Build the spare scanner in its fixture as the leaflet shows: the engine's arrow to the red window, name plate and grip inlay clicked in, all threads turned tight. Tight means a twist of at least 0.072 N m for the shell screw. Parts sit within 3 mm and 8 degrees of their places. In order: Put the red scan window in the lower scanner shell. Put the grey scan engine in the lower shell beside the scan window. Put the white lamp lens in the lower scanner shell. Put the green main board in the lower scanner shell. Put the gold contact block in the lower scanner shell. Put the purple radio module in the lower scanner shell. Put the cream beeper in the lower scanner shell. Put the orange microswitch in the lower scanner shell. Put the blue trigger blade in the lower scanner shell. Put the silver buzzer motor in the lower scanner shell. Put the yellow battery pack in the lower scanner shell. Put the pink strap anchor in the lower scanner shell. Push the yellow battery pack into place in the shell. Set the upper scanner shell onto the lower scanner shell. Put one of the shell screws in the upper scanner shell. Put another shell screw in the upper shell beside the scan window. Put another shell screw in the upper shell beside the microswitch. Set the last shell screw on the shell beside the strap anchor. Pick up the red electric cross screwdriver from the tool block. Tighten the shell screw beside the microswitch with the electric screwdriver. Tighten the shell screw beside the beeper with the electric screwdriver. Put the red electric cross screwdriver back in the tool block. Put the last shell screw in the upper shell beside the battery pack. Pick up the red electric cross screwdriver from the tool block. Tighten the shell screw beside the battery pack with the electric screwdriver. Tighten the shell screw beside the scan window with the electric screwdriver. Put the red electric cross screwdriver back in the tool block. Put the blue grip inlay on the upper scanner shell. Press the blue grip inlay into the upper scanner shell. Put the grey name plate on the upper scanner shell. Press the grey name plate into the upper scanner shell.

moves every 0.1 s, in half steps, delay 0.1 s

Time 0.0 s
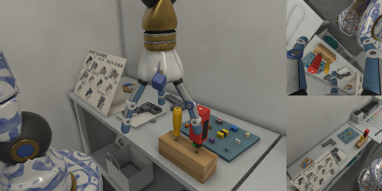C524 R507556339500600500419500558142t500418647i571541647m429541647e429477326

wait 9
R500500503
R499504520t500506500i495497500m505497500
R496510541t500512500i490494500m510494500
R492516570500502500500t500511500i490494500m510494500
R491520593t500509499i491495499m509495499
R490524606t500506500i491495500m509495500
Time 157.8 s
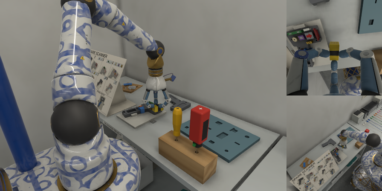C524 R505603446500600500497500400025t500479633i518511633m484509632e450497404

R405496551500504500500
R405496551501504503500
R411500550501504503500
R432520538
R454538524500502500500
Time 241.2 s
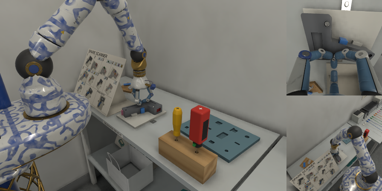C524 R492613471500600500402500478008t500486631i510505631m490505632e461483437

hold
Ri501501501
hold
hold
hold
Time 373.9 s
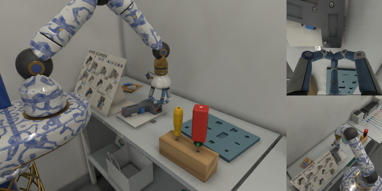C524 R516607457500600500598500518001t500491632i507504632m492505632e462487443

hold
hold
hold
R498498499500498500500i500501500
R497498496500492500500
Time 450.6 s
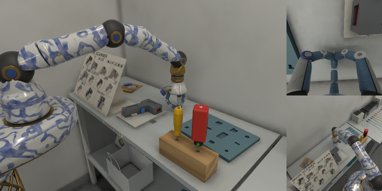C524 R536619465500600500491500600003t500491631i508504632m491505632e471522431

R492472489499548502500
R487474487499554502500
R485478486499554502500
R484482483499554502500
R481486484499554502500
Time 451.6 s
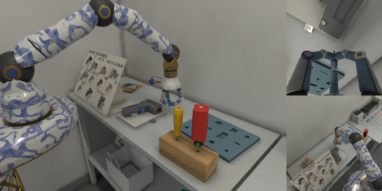C524 R526610457500600500579499561003t500491631i508504632m491505632e464504431

R473496487499554502500t500501500m505497497
R472494488499552502500
R471496490499552502500
R472496493499554502500
R474496494499554502500
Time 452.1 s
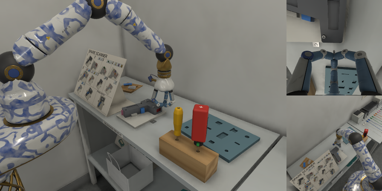C524 R518609454500600500600500509003t500490632i508504632m492505632e458496434

R472498497499554502500
R474500498499554502500
R477500502500552500500
R476502504499552502500t500502499i497500499
R479504505499544502500
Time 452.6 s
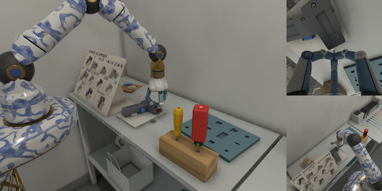C524 R511609454500600500591500460003t500491632i508504632m492505632e452493439

R486502506500534500500
R489502504500524500500
R493500501500514500500
R497500501500506500500
hold
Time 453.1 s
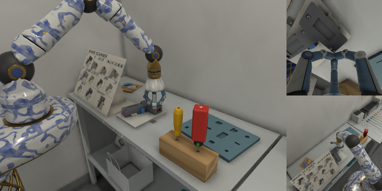C524 R509610455500600501581500442003t500491632i508505632m492505632e450492441

hold
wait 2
R500504500
R497510501
R497512501
R500508500
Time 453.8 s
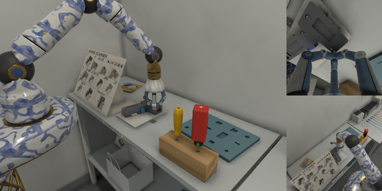C524 R508611455500600500581500442003t500491632i508505632m492505632e451493441

R500504500
R500502500498502499500
hold
R500500500500500500500
hold
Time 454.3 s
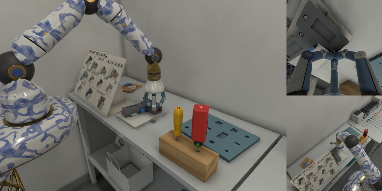C524 R508612455500600500581500441003t500491632i508505632m492505632e451494442

hold
hold
R500502500
R500504500
hold
hold
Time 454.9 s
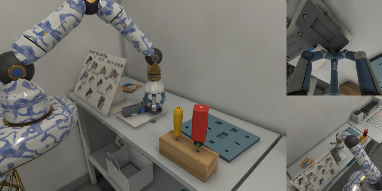C524 R509613455500600500581500441003t500491632i508505632m492505632e451494442

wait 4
R500500500
hold
hold
Rt500502499i497498498m503499498
Rt500501499i499499499m501500499
Rt500499500i501500500m499500500
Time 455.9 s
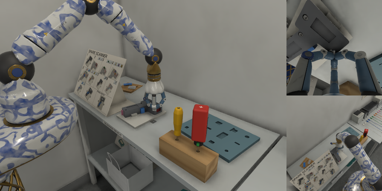C524 R509613455500600500581500441001t500491632i507505632m493504632e451494442

Rt500498500i501501500m498501500
Rt500497500i503502500m497502500
Rt500495500i504503500m496503500
Rt500495501i505503501m495503501
Rt500496501i504502501
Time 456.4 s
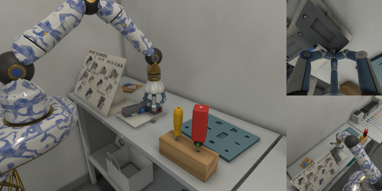C524 R509613455500600500581500441009t500487632i511507632m489506631e451494442

Rt500497501
Rt500497501
hold
Rt500498501
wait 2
R500498500
R500494500
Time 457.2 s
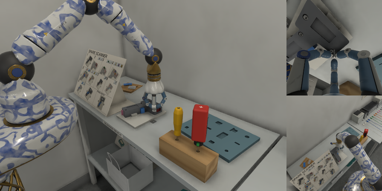C524 R509613455500600500581500441017t500483633i514508633m486508632e451494442

R500492500
R500490500t500501500
R500486500
R499482497502502501500
R500486496512510499500
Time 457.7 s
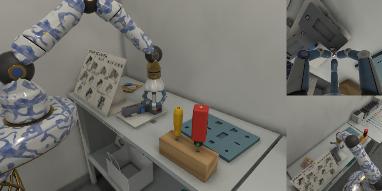C524 R508610455500600500581500441016t500483633i514508633m486508632e450493442

R500490496523518498500e504478464
R501492494530522499500
R501492494529524501500
R499492493528524503500
R499492493530522504500
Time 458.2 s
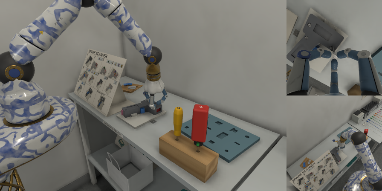C524 R508608454503598521569514429016t500483633i514508633m486508632e452487432

R502494492531522504500
R502496492531522504500
R501496494530520506500
R499498493531520509500
R499500493531520509500
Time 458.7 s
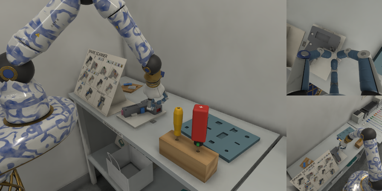C524 R508606453505588547553537423016t500483633i514508633m486508632e457486415

R501500494531520509500
R502500492530518511500
R499502493532518512500
R499504493532516512500
R502506492531516513500
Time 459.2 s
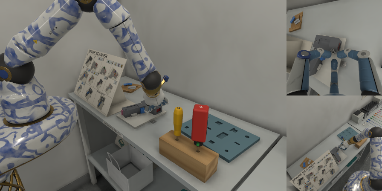C524 R508607452508572569534563430016t500483633i514508633m486508632e462491399

R501508494531516513500
R500508496531514513500
R501508494532514516500
R501510494532512516500
R499510493532510516500
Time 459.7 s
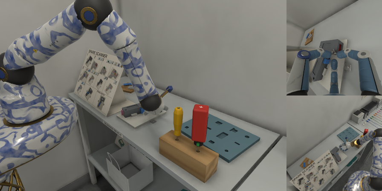C524 R508608451510549587513586450016t500483633i514508633m486508632e469505384

R499512493531510518500
R501512494531508518500
R500512496530508517500
R499506497518504509500
R499502497505502503500
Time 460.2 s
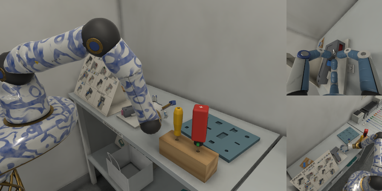C524 R508611450511528595497596472016t500483633i514508633m486508632e472517377

hold
R499500502
hold
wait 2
R496506509
R490512520
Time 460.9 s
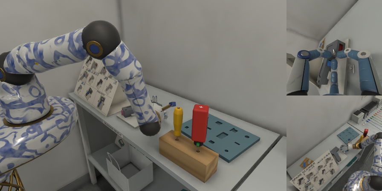C524 R508611451512527596497596473016t500483633i514508633m486508632e473519376

R492510521
R499506515
R501504512
R501502512
R500500509
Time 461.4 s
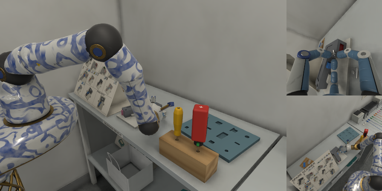C524 R507613455511527596497596473016t500483633i514508633m486508632e474521378

R501500507
hold
hold
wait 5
R501500503
R500502504
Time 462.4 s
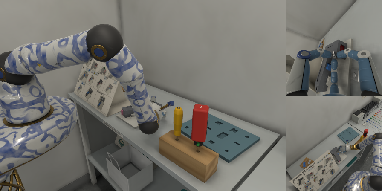C524 R507613457512527596497596473016t500483633i514508633m486508632e474521379

hold
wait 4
R499498502
hold
hold
hold
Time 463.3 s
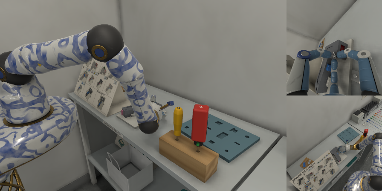C524 R507613457512527596497596473016t500483633i514508633m486508632e474521379

hold
hold
hold
R502500501
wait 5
R500500500
hold
hold
Rt500505500i496497500m504498500
hold
Rt500505500i495497500m504498500
Rt500505500i500500499m500501500
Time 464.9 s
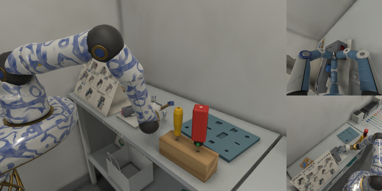C524 R507613457512527596497596473011t500487633i512506633m488507633e474522379

Rt500505500m499501500
Rt500505500i501501500
Rt500505499
Rt500502498i498499499m502498498
Rt500503497i495497497m506496497
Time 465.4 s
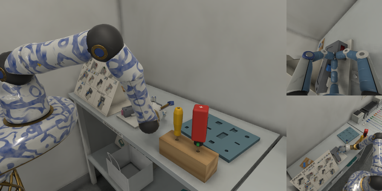C524 R507613457512527596497596473008t500492633i512506633m488507633e474521379

Rt500504500i496498500m504497500
hold
Rt500499501i501501501m499501501
Rt500502498i496498498m504498498
Rt500504497i494497497m506497497
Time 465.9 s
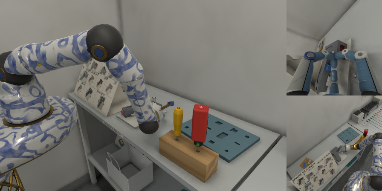C524 R507613457512527596497596473004t500493633i510505633m490505632e474521379

Ri494497497m506497497
hold
hold
hold
hold
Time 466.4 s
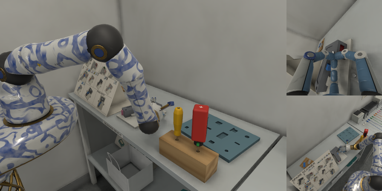C524 R507613457512527596497596473000t500495632i508504631m492504631e474521379

Rt500499499i498499499m502499499
Rt500493500i502502500m497502500
Rt500489501i505504501m494504501
Ri506504502m494504502
hold
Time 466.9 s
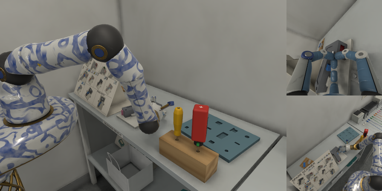C524 R507613457512527596497596473007t500489632i510506631m490506631e474522379

hold
hold
hold
hold
hold
hold
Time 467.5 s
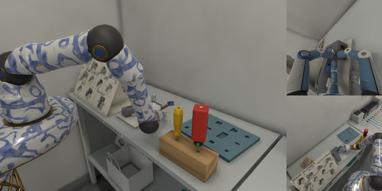C524 R507613457512527596497596473017t500484633i515508633m486508633e474522379

R499496493t500495500i504503500m496503500
R498490486t500493500i505503500m494503500
R498482486m495503500
R499476488498498499500
R499478493489496490500
R500482500478492482500
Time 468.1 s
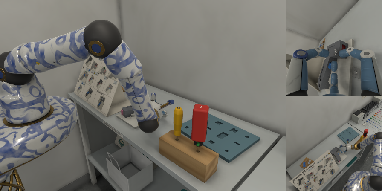C524 R507610454511528595497596472029t500477633i519511633m480511633e473518378

R500484504470490479500
R500486504469488478500
R500486504470486479500
R501486507470484479500
R501488507470484479500
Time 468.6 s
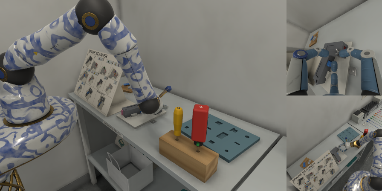C524 R507606455509551586522583449030t500477633i519511633m480512633e467500387

R501490507470484480500
R501490507470482483500
R503492508470480483500
R503496508470480483500
R502498510472480484500
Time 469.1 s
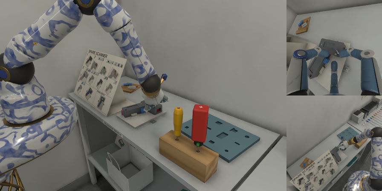C524 R507604456507569572543563435030t500477633i519511633m480512633e463492397

R502500510471478486500
R500502509470476488500
R502504510470476488500
R502506510470476488500
R502508510471474490500
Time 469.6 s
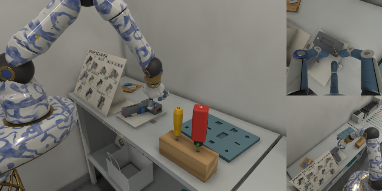C524 R508605458504586550566536434030t500477633i519511633m480512633e458486414

R502510510472474493500
R501512512472474493500
R501512512472472493500
R502514510471472495500
R502514510475474496500
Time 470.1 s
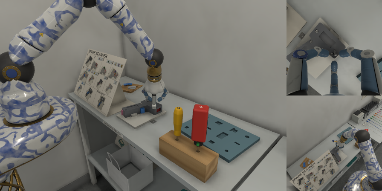C524 R509608460501595530582517445030t500477633i519511633m480512633e455488426

R501508507483484498500
hold
hold
hold
hold
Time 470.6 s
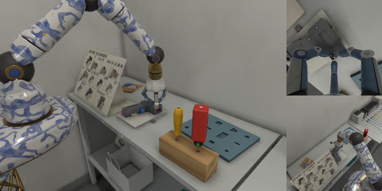C524 R509609461499598517588509454030t500477633i519511633m480512633e454491434

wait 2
R500506500
R500512500
R499512502
R500508504
R499504506
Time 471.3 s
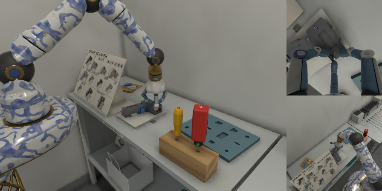C524 R509612461499598517588509454030t500477633i519511633m480512633e455492434

R499502506
R499500506
R501498507
R501500507
R499500506
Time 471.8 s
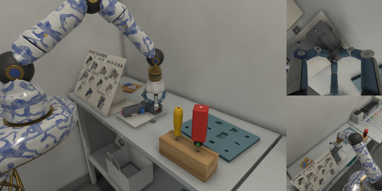C524 R509612463499598517588509454030t500477633i519511633m480512633e455493435

hold
hold
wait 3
R502498501
R503498504
R502498505
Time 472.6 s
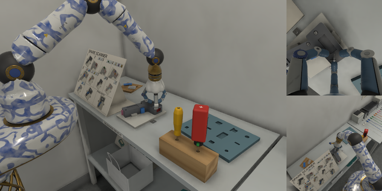C524 R509612464499598518588509454030t500477633i519511633m480512633e454493436

R502500505
R500500504
R500500504
R500500504
R499500502
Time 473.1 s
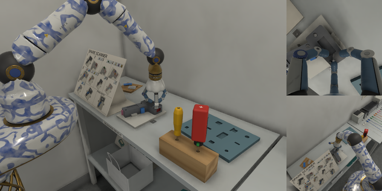C524 R510612465499598517588509454030t500477633i519511633m480512633e454494437

hold
hold
hold
R500498496
R501496494500498500500
R500496491492486498500
